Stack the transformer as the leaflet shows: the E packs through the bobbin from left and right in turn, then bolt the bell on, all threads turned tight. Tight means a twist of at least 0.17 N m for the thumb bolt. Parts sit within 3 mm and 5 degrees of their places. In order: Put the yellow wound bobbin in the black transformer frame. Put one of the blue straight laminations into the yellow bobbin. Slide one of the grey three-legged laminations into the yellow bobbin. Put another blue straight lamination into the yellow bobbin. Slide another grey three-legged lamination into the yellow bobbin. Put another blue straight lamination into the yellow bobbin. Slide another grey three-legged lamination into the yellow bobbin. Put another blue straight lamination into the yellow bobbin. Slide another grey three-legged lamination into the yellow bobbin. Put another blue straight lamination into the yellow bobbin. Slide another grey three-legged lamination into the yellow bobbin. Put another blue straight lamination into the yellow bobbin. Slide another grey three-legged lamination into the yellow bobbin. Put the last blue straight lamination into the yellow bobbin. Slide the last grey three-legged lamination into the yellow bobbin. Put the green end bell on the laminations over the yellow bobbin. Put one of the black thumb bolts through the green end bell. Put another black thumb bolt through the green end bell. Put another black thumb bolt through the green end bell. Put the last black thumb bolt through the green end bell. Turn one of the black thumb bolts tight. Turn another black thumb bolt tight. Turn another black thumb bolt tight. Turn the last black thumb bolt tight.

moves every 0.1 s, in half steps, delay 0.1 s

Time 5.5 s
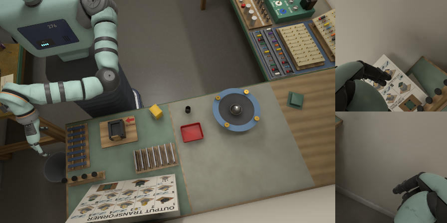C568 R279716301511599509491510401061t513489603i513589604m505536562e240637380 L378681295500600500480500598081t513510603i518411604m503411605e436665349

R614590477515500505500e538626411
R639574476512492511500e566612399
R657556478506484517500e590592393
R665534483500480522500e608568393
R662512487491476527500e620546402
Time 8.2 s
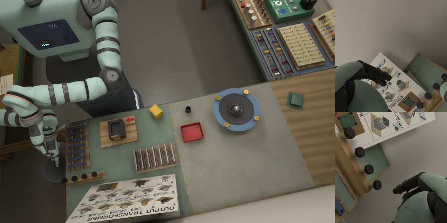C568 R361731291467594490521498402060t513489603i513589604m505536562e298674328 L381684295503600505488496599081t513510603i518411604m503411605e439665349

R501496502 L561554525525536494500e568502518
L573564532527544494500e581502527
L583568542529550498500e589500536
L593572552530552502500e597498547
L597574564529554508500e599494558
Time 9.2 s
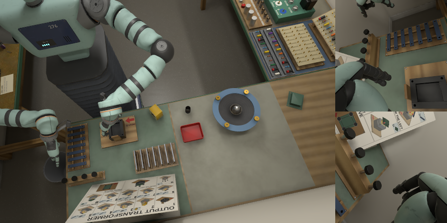C568 R361731291467594490521498402060t513489603i513589604m505536562e298674328 L429721326511593534569468565081t513510603i518411604m503411605e487662376

L588532579488518526500e556466602
L586524571482508521500e542460596
L581518564478502514500e530456588
L574514557475498506500e520462584
L570506550477496501500e511462573
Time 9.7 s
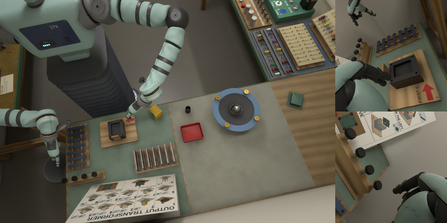C568 R361731291467594491521498402060t513489603i513589604m505536562e298675328 L451729344496598520580491559081t513510603i518411604m503410605e501651404

L561504544481494496500e506466562
L549504535484492494500e502474548
L539500527488494493500e499478532
L525498517491496494500
L510496508
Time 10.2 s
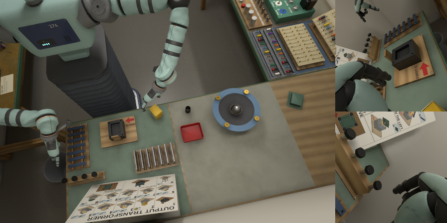C568 R361731291467594490521498402060t513489603i513589604m505536562e298674328 L467731354498600502577500564081t513510603i518411604m503410605e503642420

hold
hold
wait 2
L497496502
L495494503
hold
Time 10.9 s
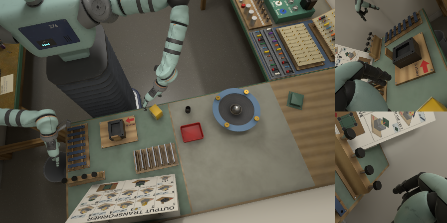C568 R361731291467594490521498402060t513489603i513589604m505536562e298674328 L469731355500600500576500565081t513510603i518411604m503410605e503641422

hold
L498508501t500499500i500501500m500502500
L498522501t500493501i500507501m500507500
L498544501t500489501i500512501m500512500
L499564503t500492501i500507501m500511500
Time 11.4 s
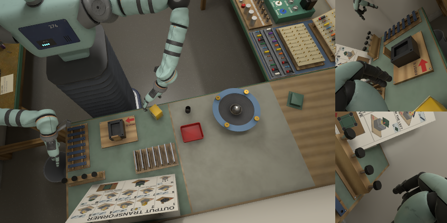C568 R361731291467594490521498402060t513489603i513589604m505536562e298674328 L469735355500600500576500565078t513506604i518416605m503415605e503642421

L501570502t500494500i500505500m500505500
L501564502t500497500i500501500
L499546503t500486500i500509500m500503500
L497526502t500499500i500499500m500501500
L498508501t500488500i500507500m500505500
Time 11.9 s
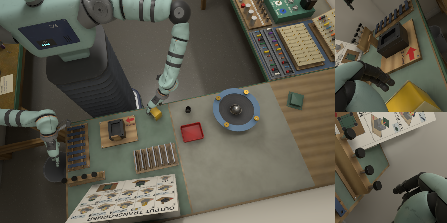C568 R361731291467594490521498402060t513489603i513589604m505536562e298674328 L469752355500600500576500565056t513493605i518426606m504424605e503655416

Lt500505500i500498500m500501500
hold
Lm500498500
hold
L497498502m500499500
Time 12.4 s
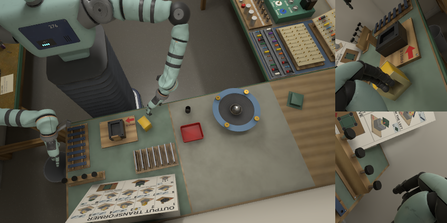C568 R361731291467594490521498402060t513489603i513589604m505536562e298674328 L469752355500600500576500565059t513496605i518425606m504425605e503656416

hold
L497492502
L498486501
L497478499
L494470499500498500500
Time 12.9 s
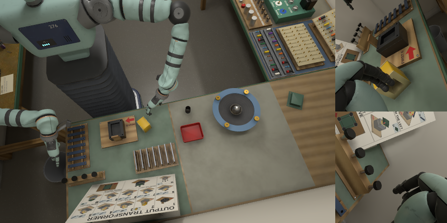C568 R361731291467594490521498402060t513489603i513589604m505536562e298674328 L469752355500600500576500565060t513497605i518425606m504424605e503655416

L491468494
L484470486
L479474478e497486473
L472480471
L470488467
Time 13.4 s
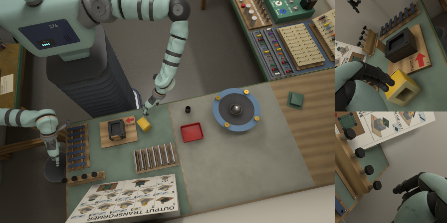C568 R361731291467594490521498402060t513489603i513589604m505536562e298674328 L466744351500600500575500566060t513497605i518425606m504424605e503650414

L471496469
L475506476
L481516486
L488528493
L494534499
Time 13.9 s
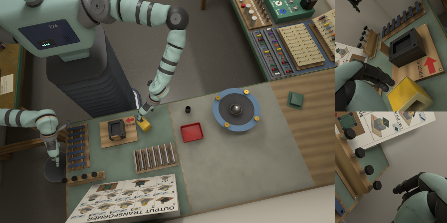C568 R361731291467594490521498402060t513489603i513589604m505536562e298674328 L460746344500600500576500566060t513497605i518425606m504424605e502652405

L498528501
L498518501
L498508501
L497500502
hold
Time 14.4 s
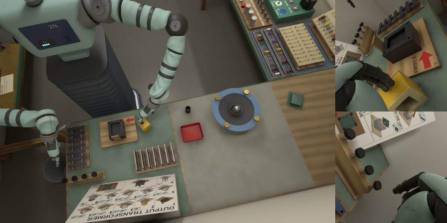C568 R361731291467594490521498402060t513489603i513589604m505536562e298674328 L459753343500600500576500566060t513497605i518425606m504424605e501658403

hold
L498492501
L498484501
L497476502
L496470500
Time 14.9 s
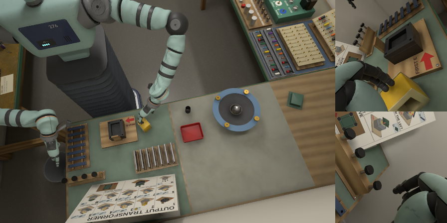C568 R361731291467594490521498402060t513489603i513589604m505536562e298674328 L459751343500600500576500566060t513497605i518425606m504424605e501657404

L492468495
L487470491
L484476486
L482480483500502500500e493486474
L481488481e492492472
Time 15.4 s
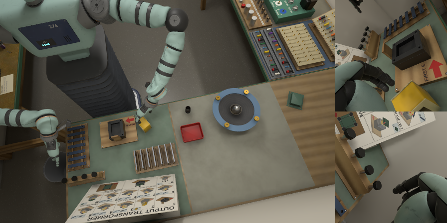C568 R361731291467594490521498402060t513489603i513589604m505536562e298674328 L457744341500600500576500565060t513497605i518425606m504424605e501652403

L482496483e493502478
L484508489
L488520493
L493530497
L496534500
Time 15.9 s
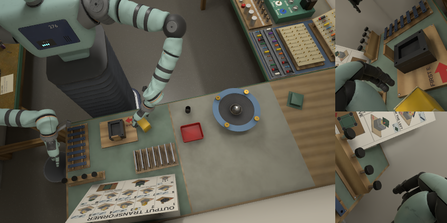C568 R361731291467594490521498402060t513489603i513589604m505536562e298674328 L453747337500600500576500565060t513497605i518425606m504424605e499652397

L498526501
L498516501499502498500
hold
L497498502500500500500
hold
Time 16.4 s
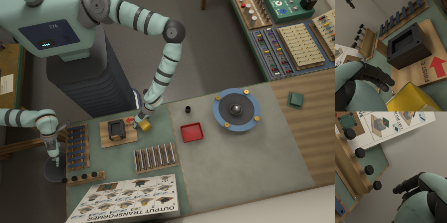C568 R361731291467594490521498402060t513489603i513589604m505536562e298674328 L453753337500600500577500564060t513497605i518425606m504424605e498658395

hold
Rt500503501i500498501 L499504503
Rt500508501i500492501 L499510503
Rt500511501i500489501 L499516503
Rt500512500i500488500 L499520503t500499500i500501500m500503500
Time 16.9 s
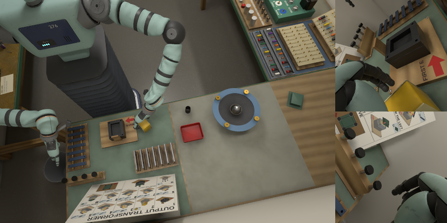C568 R361731291467594490521498402052t513495604i513583605m505536562e298674328 L453755337500600500576500564060t513497605i518425606m504424605e498659395

Rt500511500i500488500 L498514504t500497500i500503500m500505500
Rt500512500i500487500 Lm500505500
Rt500514500i500487500 L498498501t500497500i500503500m500505500
Rt500512500i500488500 Lt500497500i500503500m500505500
Rt500510500i500495500 Lt500497500i500503500m500505500
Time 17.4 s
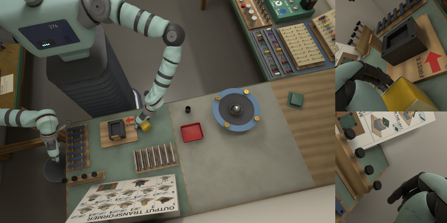C568 R361731291467594490521498402024t513513605i513564605m505536562e298674328 L453758337500600500577500564053t513494605i518428606m504430605e497663395

Rt500507500i500496500 Lt500497500i500504500m500505500
Rt500503500i500497500 Lt500496500m500500499
Rt500500499i500498500 Li500504500m500499500
Rt500507498i500492498m500500499 Lt500496500i500505500
Rt500503500i500498500m500501500 Lt500501499i500505499
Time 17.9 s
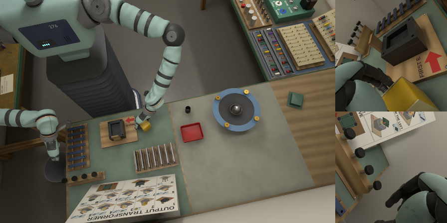C568 R361731291467594490521498402014t513521604i513558605m505536562e298674328 L453758337500600500577500564046t513491605i518432606m504433605e497663395

Rt501509498i501492498m500500498 Lt500497500i500503500m500502500
Rt500498501i500503501m500500501 Lt500489499i500507499m500504499
Ri499503501m500500501 Lt501480497i500511498m500507498
Lt501479496i500512497
L497492502t502478496i499514497m500508499
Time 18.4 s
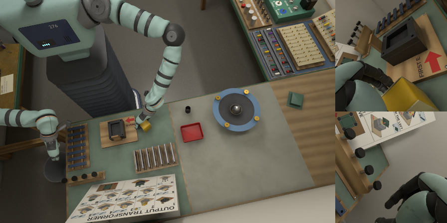C568 R361731291467594490521498402008t513525604i513555605m505536562e298674328 L454758337500600500577500564042t513489605i518435605m504434605e497663395

L497486502i499515497
L498476501498502501500
L496466500498506501500
L487456501498510501500
L477448498497514502500
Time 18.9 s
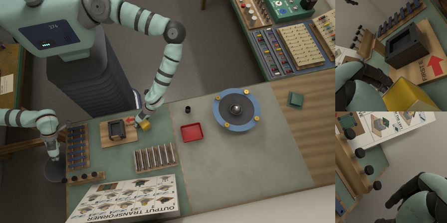C568 R361731291467594490521498402011t513523605i513556606m505537563e298674328 L453753337499600500579501562041t513489605i517435605m503435605e498661397

L463438495495516503500e499472491
L448430493497518502500e496464483
L435428491497518502500e492468477
L430430490497516502500e488470470
L428446491497516502500e484478463
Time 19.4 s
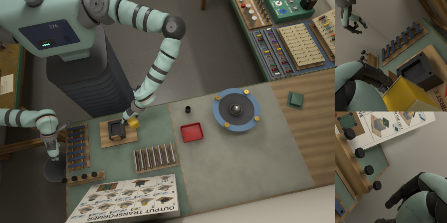C568 R361731291467594490521498402011t513523605i513556606m505537563e298674328 L440736335497600496587505548041t513489605i517435605m503435605e498652394

L425462491497518502500e479490456
L425484491497518502500e476502451
L431502492497516502500
L446510494497516502500
L462518496497516502500
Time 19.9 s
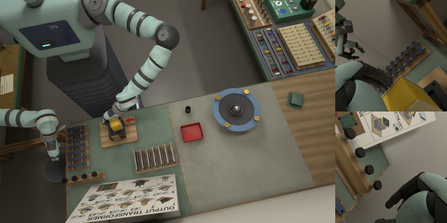C568 R361731291467594491521498402011t513523605i513556606m505537563e298675328 L421732332494600494594507533041t513489605i517435605m503435605e492650382

L478526500496516500500
L490528504496516500500
L498520504498512501500
L499510503498506501500
hold
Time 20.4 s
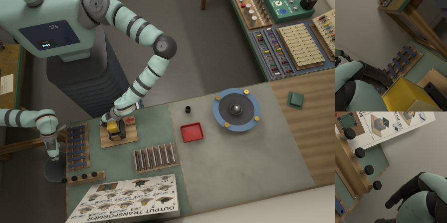C568 R361731291467594490521498402011t513523605i513556606m505537563e298674328 L417739331493599493598509520041t513489605i517435605m503435605e489660379

hold
L499496503499500498500
hold
hold
hold
hold
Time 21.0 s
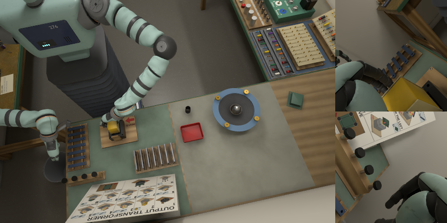C568 R361731291467594490521498402011t513523605i513556606m505537563e298674328 L418740331493599492598509520041t513489605i517435605m503435605e489661379

hold
R497498502
Lt500478496i500514498m500507498
hold
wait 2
L498496504496502500500
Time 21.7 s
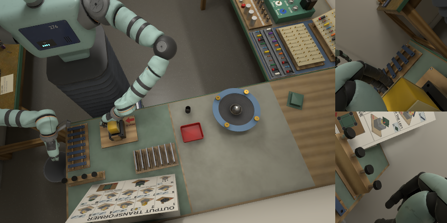C568 R361731291467594490521498402011t513523605i513556606m505537563e298674328 L418740331493599492598509520041t512489605i518435606m503435605e489660379

L498498504493502500500
L498498504493502497500
L496498505
L495498503497500499500
L497500502
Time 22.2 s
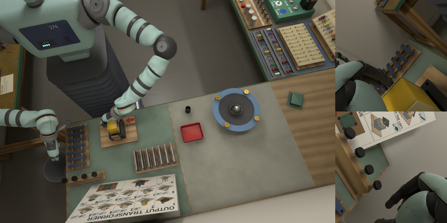C568 R361731291467594490521498402011t513523605i513556606m505537563e298674328 L417741331494599488598509518041t512489605i518435606m503435605e489660379

L499502503
L499502503
hold
L500496504
L503494508
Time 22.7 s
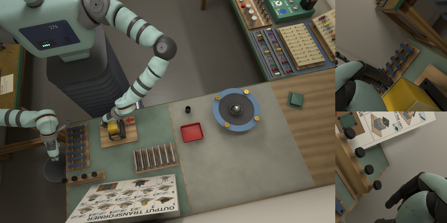C568 R361731291467594490521498402011t513523605i513556606m505537563e298674328 L417742331494599487598509518041t512489605i518435606m503435605e489662379

L503496508t502478496i499514497
L499498506
L498500504
L499502503
L497502499501500497500
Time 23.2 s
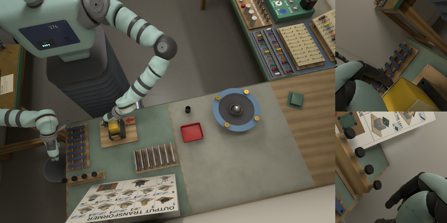C568 R361731291467594490521498402011t513523605i513556606m505537563e298674328 L418743332494599487598509518041t513489605i517435606m503435605e490662380

L494502499504500495500
L493502497507500493500
L492502495509500492500
L492502495507500493500
L492500495506500494500e482496479
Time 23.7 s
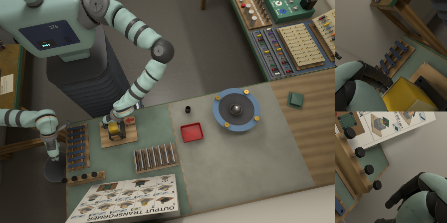C568 R361731291467594490521498402011t513523605i513556606m505537563e298674328 L417745331498600492598503518041t513489605i517435606m503435605e487662376

L494498499e485496484
L498496501501500497500
hold
L498494501500500500500
hold
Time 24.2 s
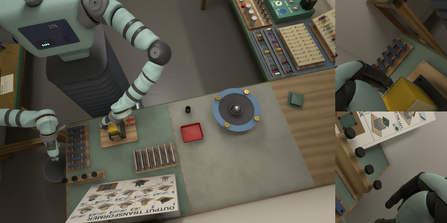C568 R361731291467594490521498402011t513523605i513556606m505537563e298674328 L416746330501600495598500518041t513489605i517435606m503435605e484660373

hold
R502508499 L498496504t500484498i500510499m500505499
R507524493502502499500 Lt500495500i500503500m500502500
R515544486 Lt500501500i500499500m500499500
R520562483 Lt500501500i500499500m500499500
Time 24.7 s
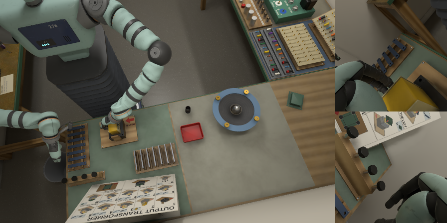C568 R362736290467594492520499402011t513523605i513556606m505537563e299676329 L416746330501600495598500518043t513490605i517435606m503434606e484661373

R520568483499500498500 Lt500501500i500498500m500498500
R517566486e539528509 Lt500502500i500498500m500497500
R513560491 Lt500505500i500493500m500494500
R507554496 L498492501t500506500i500492500m500493500
R502544499497498499500 L498482501t500504500
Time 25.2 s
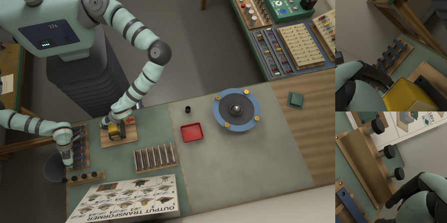C568 R367754285467594492520499402011t513523605i513557606m505537563e309684331 L416746330501600495598500518052t513494605i517429606m503429606e484660373

R498534501 L498474504t500501500
R499522503 L498464504
R499510503 L500458500499504498500
L506466498493512493500
R498498501 L512474497489520486500t500499500m500503500
